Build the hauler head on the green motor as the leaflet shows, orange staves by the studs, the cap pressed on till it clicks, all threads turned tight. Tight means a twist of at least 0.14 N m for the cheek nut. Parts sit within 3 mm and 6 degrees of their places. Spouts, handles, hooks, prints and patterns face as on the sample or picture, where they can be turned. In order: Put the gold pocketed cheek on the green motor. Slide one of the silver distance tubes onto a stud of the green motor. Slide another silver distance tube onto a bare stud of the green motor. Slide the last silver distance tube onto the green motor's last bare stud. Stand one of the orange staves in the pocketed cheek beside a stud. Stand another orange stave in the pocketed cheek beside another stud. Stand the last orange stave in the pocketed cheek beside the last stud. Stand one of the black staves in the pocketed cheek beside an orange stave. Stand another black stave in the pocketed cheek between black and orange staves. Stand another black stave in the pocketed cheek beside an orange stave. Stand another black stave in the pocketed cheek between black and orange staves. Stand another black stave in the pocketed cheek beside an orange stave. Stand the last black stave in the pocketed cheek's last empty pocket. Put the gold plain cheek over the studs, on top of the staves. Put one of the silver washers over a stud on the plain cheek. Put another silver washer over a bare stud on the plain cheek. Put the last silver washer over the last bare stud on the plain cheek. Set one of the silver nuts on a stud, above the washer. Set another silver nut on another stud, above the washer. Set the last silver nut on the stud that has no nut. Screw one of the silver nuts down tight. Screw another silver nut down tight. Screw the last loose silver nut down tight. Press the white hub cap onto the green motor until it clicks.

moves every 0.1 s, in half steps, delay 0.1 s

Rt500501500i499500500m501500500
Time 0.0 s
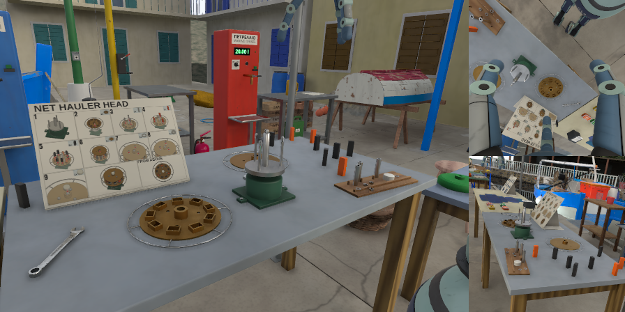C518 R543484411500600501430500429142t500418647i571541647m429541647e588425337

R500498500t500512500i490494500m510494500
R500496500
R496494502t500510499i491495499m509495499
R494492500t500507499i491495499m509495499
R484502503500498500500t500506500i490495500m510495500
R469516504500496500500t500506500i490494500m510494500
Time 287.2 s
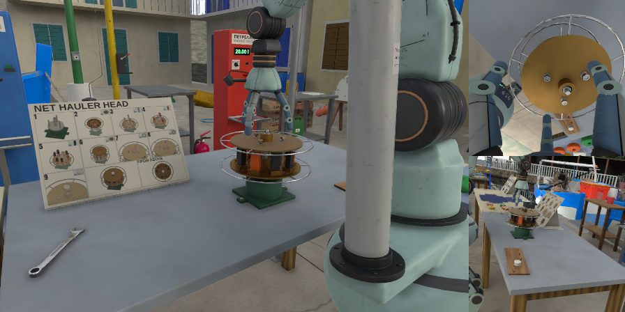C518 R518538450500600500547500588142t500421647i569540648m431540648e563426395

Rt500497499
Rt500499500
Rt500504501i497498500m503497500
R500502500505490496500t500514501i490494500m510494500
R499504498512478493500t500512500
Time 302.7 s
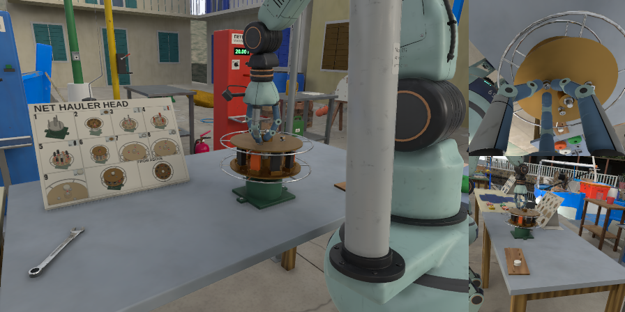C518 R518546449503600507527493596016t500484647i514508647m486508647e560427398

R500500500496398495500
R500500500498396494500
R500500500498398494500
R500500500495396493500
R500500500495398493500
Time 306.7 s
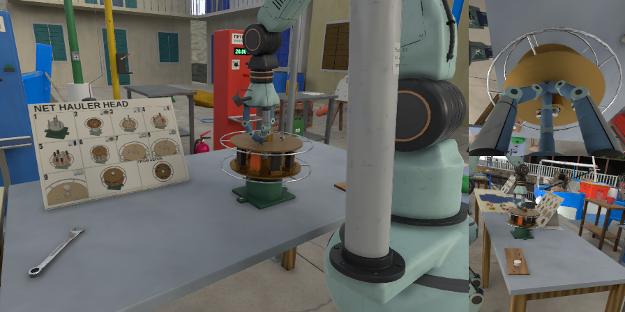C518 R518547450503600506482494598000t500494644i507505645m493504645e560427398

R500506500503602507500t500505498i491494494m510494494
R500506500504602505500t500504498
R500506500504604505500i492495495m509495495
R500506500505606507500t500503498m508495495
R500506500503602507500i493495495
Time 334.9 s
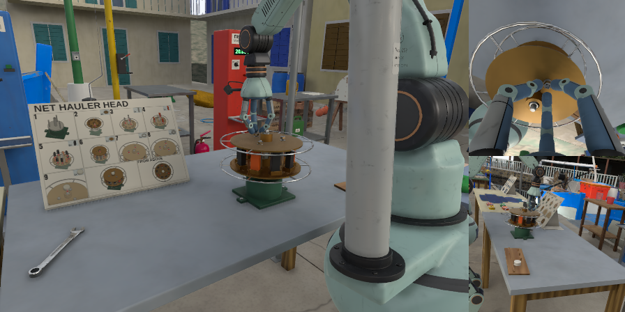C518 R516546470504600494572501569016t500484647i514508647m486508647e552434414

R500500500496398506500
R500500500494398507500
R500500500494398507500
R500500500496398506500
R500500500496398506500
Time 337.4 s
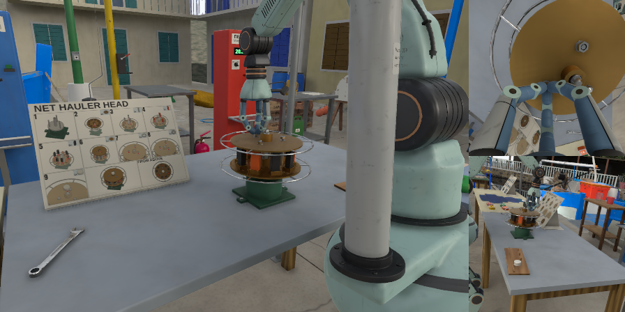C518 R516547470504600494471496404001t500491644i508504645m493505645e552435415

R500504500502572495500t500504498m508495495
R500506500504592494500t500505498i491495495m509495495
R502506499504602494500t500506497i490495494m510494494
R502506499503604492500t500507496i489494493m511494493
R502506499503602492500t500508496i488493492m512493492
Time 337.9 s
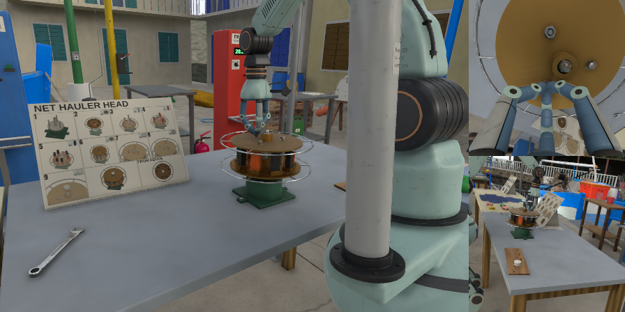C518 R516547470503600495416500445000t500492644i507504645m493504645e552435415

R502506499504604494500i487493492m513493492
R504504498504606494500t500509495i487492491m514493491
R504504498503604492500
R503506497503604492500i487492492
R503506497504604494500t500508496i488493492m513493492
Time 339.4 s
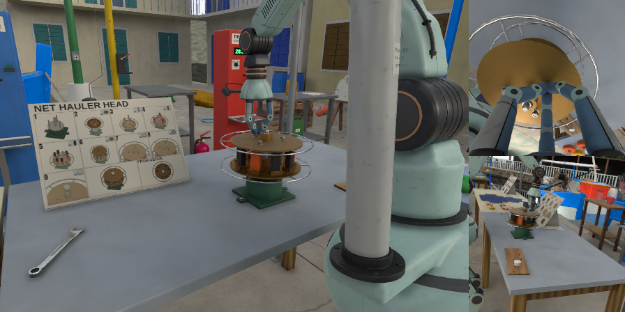C518 R516547471504600495568501574000t500493644i507505644m493504645e552435415

R498506496503602492500
R498506496503604492500i491493494
R499506498504606494500
R499506498504602494500
R499506498502594495500i490493494m511494493
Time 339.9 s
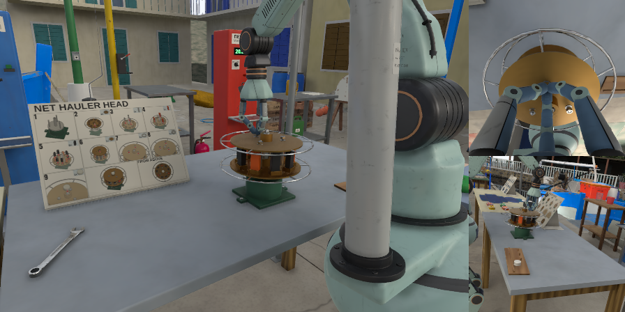C518 R517547471504600495599496486000t500493644i507505645m493504645e552435415

R499506498502580495500
R499506498502560495500t500502499i494495496m507496496
R497504499501536497500t500496501i501500499m499500499
R497500499500504500500t500491502i507503501m494503501
R499494498498474501500t500490503i507503502m493504502
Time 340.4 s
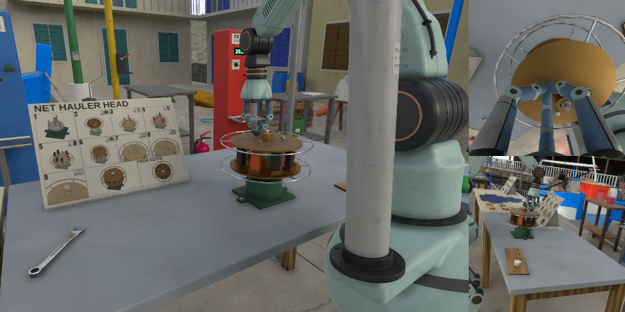C518 R517547470504600495571494430000t500493644i507505645m493504645e552435415

R500494500497446503500t500492503
R500496500496424506500t500498501
R500500500496410506500
R500500500496402506500
R500500500496398506500
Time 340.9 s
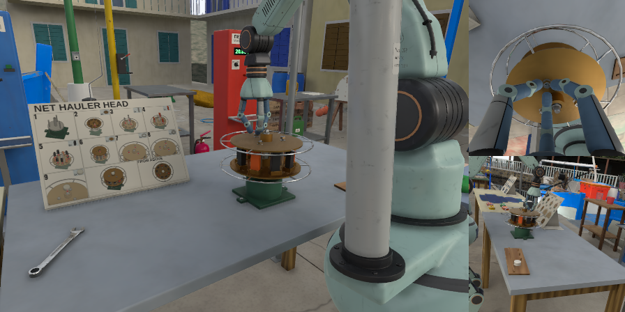C518 R516546470504600494597495478016t500483647i514508647m486508647e552434414

R500500500496400506500
R500500500496398506500
R500500500496398506500
R500500500494396507500
R500500500494398507500
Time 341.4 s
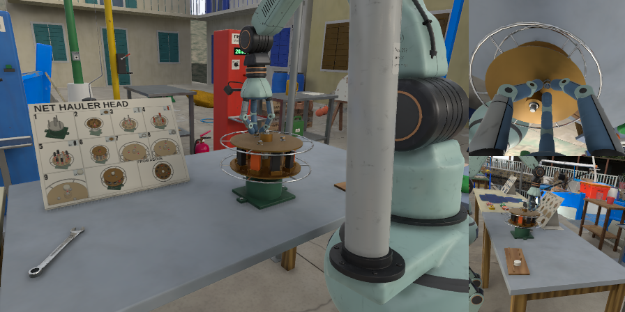C518 R516546470504600495573501569016t500484647i514508647m486508647e552434414

R500500500496398506500
R500500500497396508500
R500500500494398507500
R500500500494398507500
R500502500496398506500
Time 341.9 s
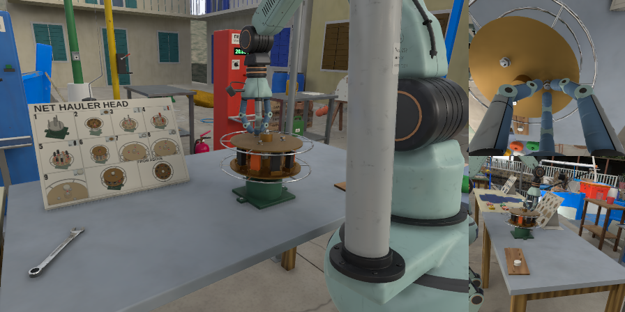C518 R516546470504600494484506598016t500484647i514508647m486508647e552434414

R500500500496398506500
R500500500496396506500
R500500500496396506500
R500500500494398507500
R500500500494398507500
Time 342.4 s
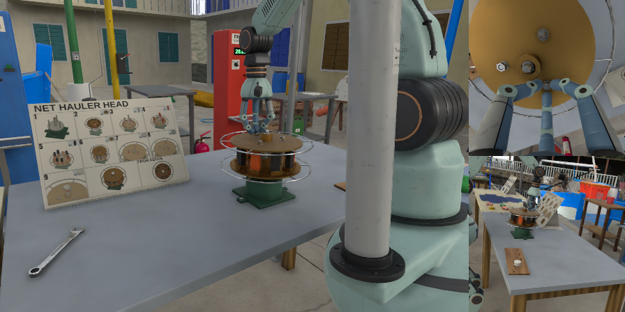C518 R516546470504600495409506541016t500484647i514508647m486508647e552434414

R500500500496398506500
R500500500496396506500
R500500500496398506500
R500502500496398506500
R500502500496406506500
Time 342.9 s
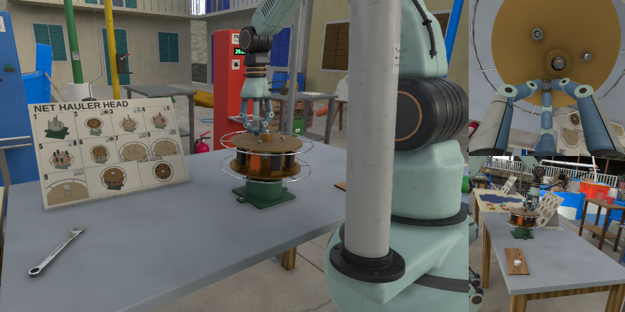C518 R516546470504600494415501447016t500484647i514508647m486508647e552435414

R500504500496416506500t500505500i495498500m505497500
R500506500498436505500
R500508500499458503500t500501499i498499499m502499499
R500506500498478501500t500506497i492495495m508495495
Ri493496496m507496496
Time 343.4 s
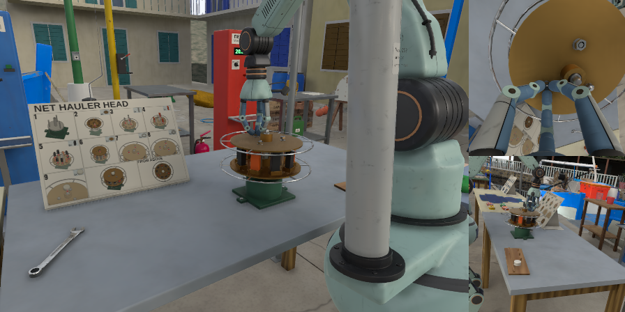C518 R516547470504600495468496405008t500488646i510506647m490506647e552435415

Ri494496497
Ri497498499m504497498
R500504500500504500500i495497498m505497498
R500504500502522499500t500503499i494497497m506497497
R502504499503546497500t500503499i493496496m507496496
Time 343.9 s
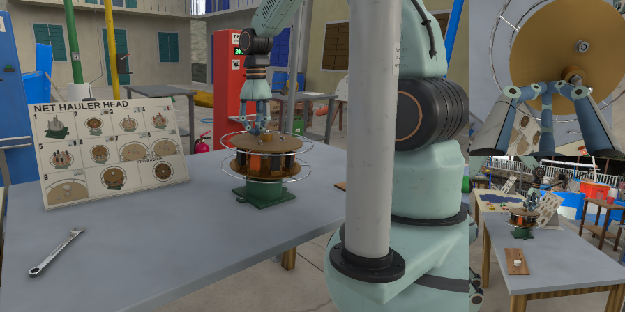C518 R516547470504600494471496404001t500492644i508504645m493504645e552435415

R500504500502574495500t500504498i492496495m508495495
R500506500502594495500t500505498i491495495m509495495
R502506499504600494500t500506497i490495494m510495494
R502504499503602492500i489494493m511494493
R502504499503604492500t500507496i488493492m512494492
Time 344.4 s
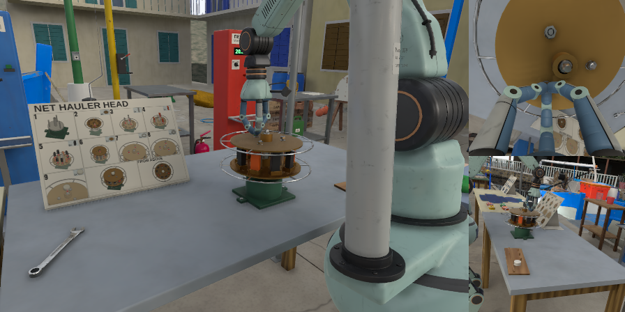C518 R516547470503600495417500445000t500492644i507504645m493504645e552435415

R502506499504604494500t500508496m513493492
R502506499504604494500
R504504498503604492500t500507496m512494493
R503504497503604492500i489493493
R501506497503604492500i490494493m511494493
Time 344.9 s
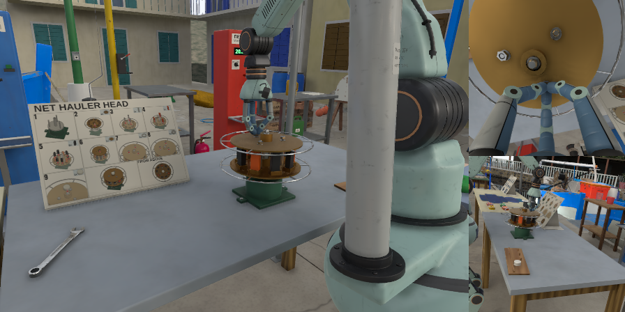C518 R516547471504600495407505537000t500493644i507504645m493503645e552435415

R501506497503602492500t500506497
R501506497504604494500i490494494
R501506497504602494500
R500506496503602492500t500506496i489493493
R500506496503604492500
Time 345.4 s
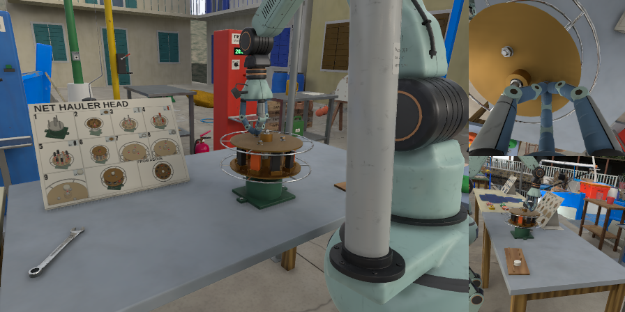C518 R516547471504600495478506597000t500493644i507505645m493504645e552435415

R500506496504604494500
R500506496504604494500t500507496i488492492m513493491
R500506496502602495500t500509496i486491491m515492490
R500506496502602495500t500509495i485490490m516491489
R500506496503604492500t500509495
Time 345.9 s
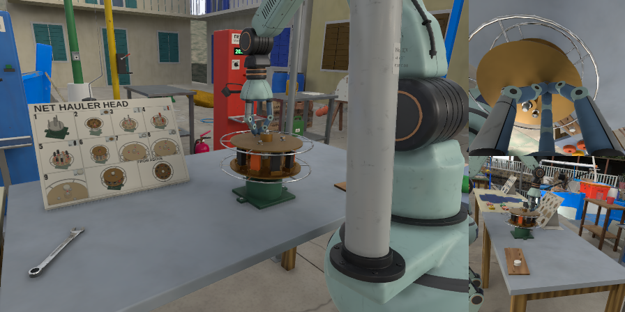C518 R516547471504600495568502574000t500493644i506505644m492504645e552435415

R498506496503604492500i486490490
R498506496503604492500t500507496i487491491m514492490
R499506498504604494500m514492491
R499506498504602494500i488491491m513492491
R499506498504592494500i488492492
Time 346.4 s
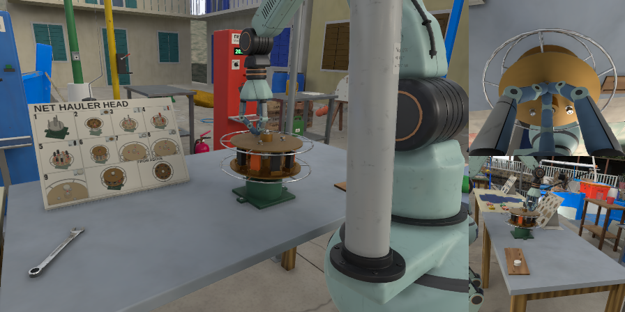C518 R516547471504600495599495486000t500494644i506505645m493504645e552435415

R499506498502584495500t500506497m513492492
R499506498500560496500t500503499i492494495m509495495
R499504498501534497500t500496501i501499499m500500499
R499500498500504500500t500491502i507503501m494503501
R499494498498474501500t500490503i508503502m493504502
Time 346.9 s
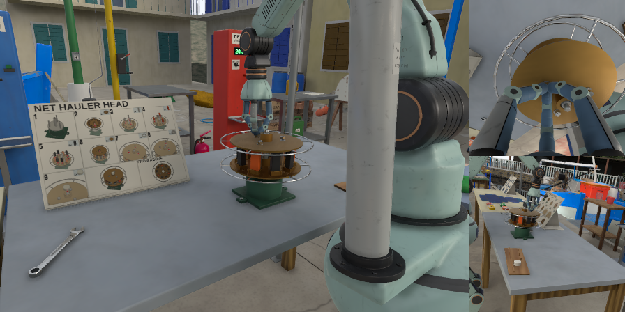C518 R517547471504600494571493430000t500493644i507505645m493504645e552435415

R500494500497446503500t500491503i506503502
R500496500498426505500t500497501m497502501
R500500500496410506500
R500500500496402506500t500501500
R500500500496398506500
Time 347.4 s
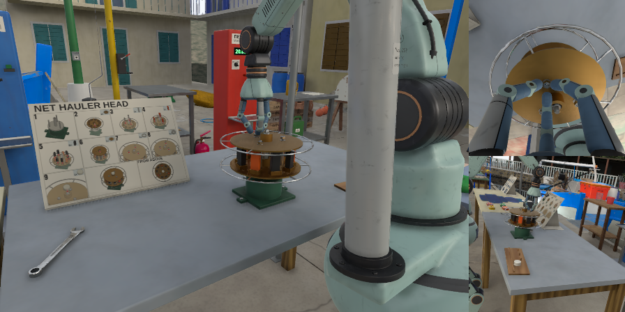C518 R516546470504600494598495479017t500483647i514508646m486508647e552435414

R500500500496398506500
R500500500496398506500
R500500500494398507500
R500500500494398507500
R500500500496398506500
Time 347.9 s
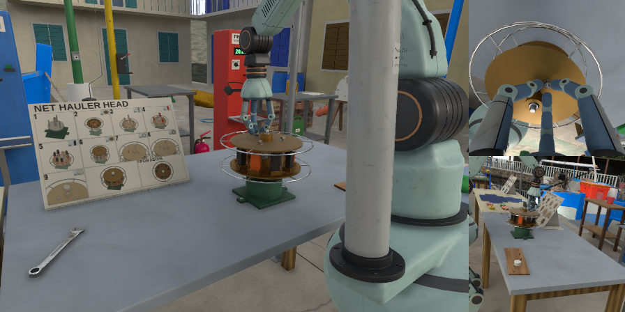C518 R516546470504600494573501569016t500484647i514508646m486508647e552435414

R500500500496398506500
R500500500494398507500
R500500500494398507500
R500502500497398508500
R500500500497398508500
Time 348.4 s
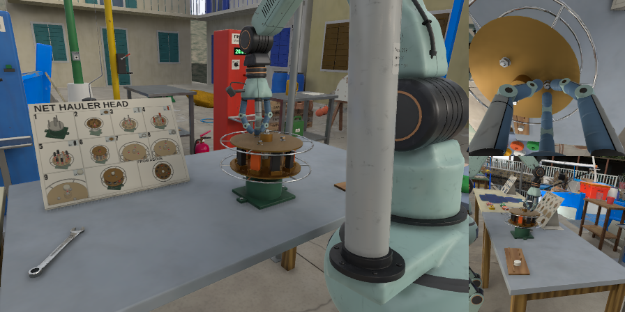C518 R516546470504600494484507598016t500484647i514508646m486508647e552435415

R500500500496396506500
R500500500496398506500
R500500500496398506500
R500500500496396506500
R500500500496396506500
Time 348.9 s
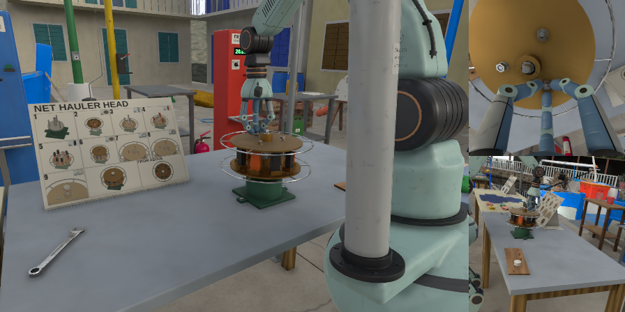C518 R516546470504600495409506541016t500484647i514508646m486508647e552434414

R498500501496398506500
R500500500496396506500
R500500500496398506500
R500500500496400506500
R500502500496404506500
